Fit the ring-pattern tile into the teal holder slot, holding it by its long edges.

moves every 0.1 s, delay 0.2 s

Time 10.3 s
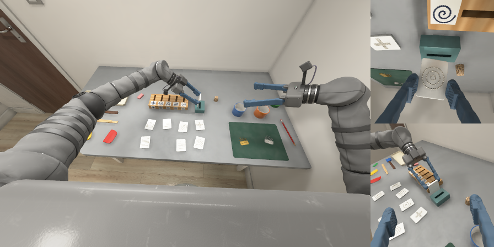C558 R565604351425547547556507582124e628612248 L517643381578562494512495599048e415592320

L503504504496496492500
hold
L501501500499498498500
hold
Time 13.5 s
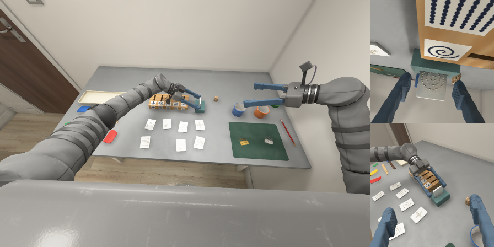C558 R565604351425547547556507582124e628612248 L518654383585552495506500600072e421601317

L481475501500500500540
L476465501500500500540
L475458501500500500540
L479460501500500500540
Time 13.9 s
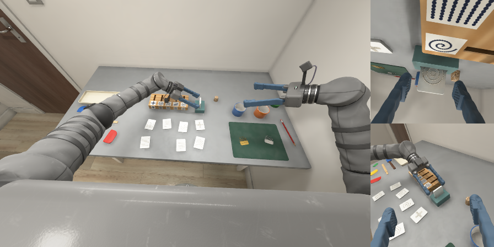C558 R565604351425547547556507582124e628612248 L514649383585553495506500600073e415598316

L485468501500500500517
L491479500
L495489500
hold
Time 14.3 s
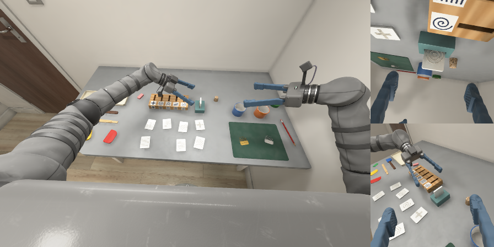C558 R565604351425547547556507582124e628612248 L508637384585553496505500600123e407593317

hold
hold
hold
hold
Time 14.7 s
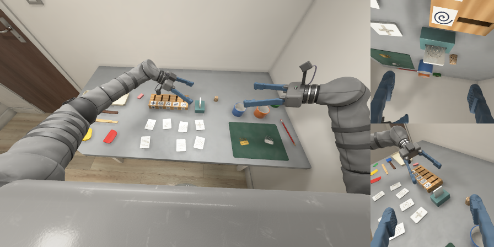C558 R565604351425547547556507582124e628612248 L507635384585553495506500600123e407593317

hold
hold
hold
hold
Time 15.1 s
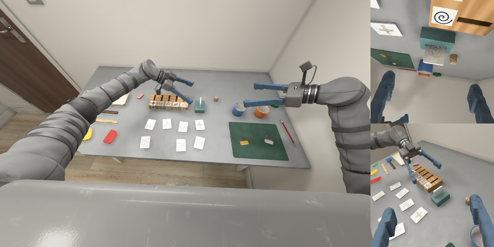C558 R565604351425547547556507582124e628612248 L507635384585553495506500600123e407593317

hold
hold
hold
hold
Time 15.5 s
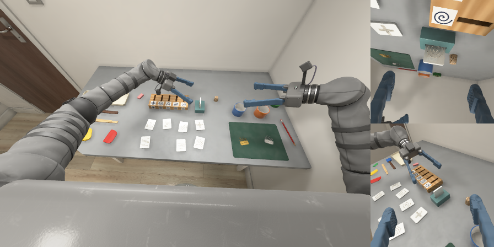C558 R565604351425547547556507582124e628612248 L507635384585553495506500600123e407593317

hold
hold
hold
hold
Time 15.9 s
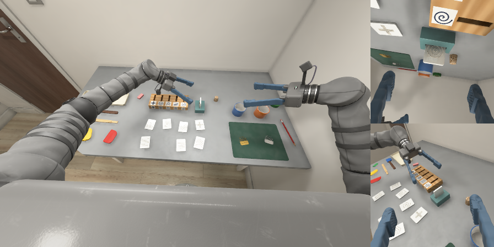C558 R565604351425547547556507582124e628612248 L507635384585553495506500600123e407593317

hold
hold
hold
hold
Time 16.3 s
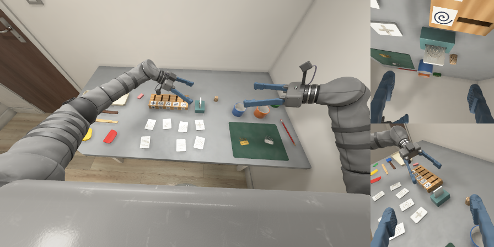C558 R565604351425547547556507582124e628612248 L507635384585553495506500600123e407593317

hold
hold
hold
hold
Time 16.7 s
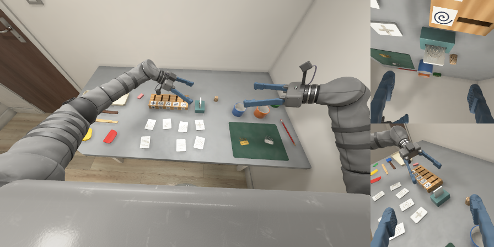C558 R565604351425547547556507582124e628612248 L507635384585553495506500600123e407593317

done
